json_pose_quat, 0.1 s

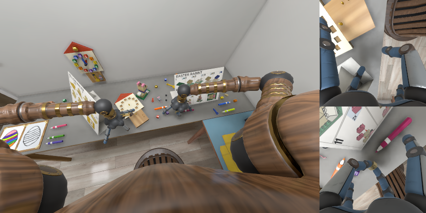R 476 -231 52, 0 0 -100, -100 6 0, 11, tips 0 -16 178, 116 0 177, 0 14 178, -116 0 177. L 413 220 103, 0 0 -100, -68 -73 0, 80, tips 0 49 179, 143 0 160, 0 -50 179, -146 0 158. Base. Camera 101 -12 857, 48 -9 -87, -18 -98 0
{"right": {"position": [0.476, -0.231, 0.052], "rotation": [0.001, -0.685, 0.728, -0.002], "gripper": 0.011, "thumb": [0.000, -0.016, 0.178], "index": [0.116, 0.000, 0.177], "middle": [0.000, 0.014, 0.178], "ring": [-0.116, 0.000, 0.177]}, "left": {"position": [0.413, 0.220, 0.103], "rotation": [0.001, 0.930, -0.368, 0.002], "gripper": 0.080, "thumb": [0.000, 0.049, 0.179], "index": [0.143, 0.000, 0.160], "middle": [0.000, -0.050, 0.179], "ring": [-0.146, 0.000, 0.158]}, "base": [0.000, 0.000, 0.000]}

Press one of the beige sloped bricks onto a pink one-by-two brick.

{"right": {"position": [0.494, -0.214, 0.078], "rotation": [0.000, -0.650, 0.760, -0.002], "gripper": 0.000, "thumb": [0.000, -0.009, 0.175], "index": [0.115, 0.000, 0.178], "middle": [0.000, 0.003, 0.172]}, "left": {"gripper": 0.079, "index": [0.147, 0.000, 0.156]}}
